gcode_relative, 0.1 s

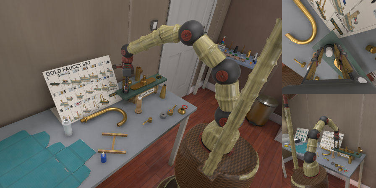R 675 119 132, 0 0 -100, 82 -57 0, 40. Base. Camera -115 773 818, 57 -59 -57, -67 -74 9

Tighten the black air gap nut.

G91 G1 X0.0 Y0.0 Z0.0 A0.3 B0.0 C-7.3 S54.7
